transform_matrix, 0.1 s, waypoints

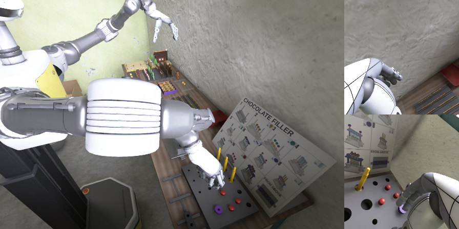R 596 -394 120, -1 0 -100, 50 -87 0, 39, tips 14 23 134, 26 79 136, 7 78 135, -10 43 71. L 656 250 472, 0 0 -100, -100 0 0, 104, tips 9 10 133, 25 -112 135, 6 -113 135, -11 -113 131. Base. Camera 371 -698 697, 24 76 -60, 94 -33 -4
right matrix: 0.866 0.500 -0.007 0.596 0.500 -0.866 -0.003 -0.394 -0.008 -0.001 -1.000 0.120; gripper: 0.039; thumb: 0.014 0.023 0.134; index: 0.026 0.079 0.136; middle: 0.007 0.078 0.135; ring: -0.010 0.043 0.071
left matrix: 0.000 -1.000 -0.003 0.656 -1.000 0.000 0.000 0.250 0.000 0.003 -1.000 0.472; gripper: 0.104; thumb: 0.009 0.010 0.133; index: 0.025 -0.112 0.135; middle: 0.006 -0.113 0.135; ring: -0.011 -0.113 0.131
base: 0.000 0.000 0.000

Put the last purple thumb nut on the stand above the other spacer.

right matrix: 0.848 0.530 0.002 0.601 0.530 -0.848 -0.006 -0.455 -0.001 0.006 -1.000 0.084; index: 0.025 0.078 0.136
left matrix: 0.000 -1.000 -0.002 0.656 -1.000 0.000 0.000 0.250 0.000 0.002 -1.000 0.472
base: 0.000 0.000 -0.001
